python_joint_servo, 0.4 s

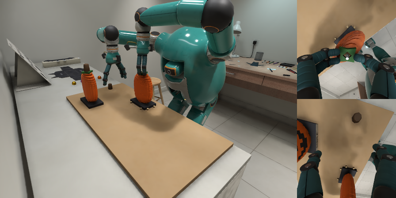R joints 107 66 -62 117 98 -96 -121, 450 -146 907, 0 0 -100, -96 -29 0, 126, tips 0 -73 146, 12 72 147, -12 72 147. L joints 137 56 -82 115 -66 86 -47, 401 45 978, 1 0 -100, -71 -71 -1, 29, tips 0 24 129, 12 -22 130, -12 -22 131. Torso joints 375. Base. Camera 853 632 1206, -57 -69 -44, -77 63 1
right.servo_j([1.874, 1.154, -1.091, 2.034, 1.712, -1.676, -2.116])
right.gripper.move(0.126)
right.move_thumb(0.000, -0.073, 0.146)
right.move_index(0.012, 0.072, 0.147)
right.move_middle(-0.012, 0.072, 0.147)
left.servo_j([2.398, 0.969, -1.435, 2.001, -1.145, 1.502, -0.826])
left.gripper.move(0.029)
left.move_thumb(0.000, 0.024, 0.129)
left.move_index(0.012, -0.022, 0.130)
left.move_middle(-0.012, -0.022, 0.131)
torso.move(0.375)
base.move(0.000, 0.000, 0.000)

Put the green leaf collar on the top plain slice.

right.servo_j([1.865, 1.183, -1.081, 2.046, 1.719, -1.676, -2.134])
right.gripper.move(0.094)
right.move_thumb(0.000, -0.057, 0.146)
right.move_index(0.012, 0.050, 0.147)
right.move_middle(-0.012, 0.052, 0.147)
left.servo_j([2.404, 0.975, -1.427, 2.000, -1.135, 1.511, -0.828])
left.gripper.move(0.036)
left.move_thumb(0.000, 0.029, 0.130)
left.move_index(0.012, -0.026, 0.130)
left.move_middle(-0.012, -0.026, 0.131)
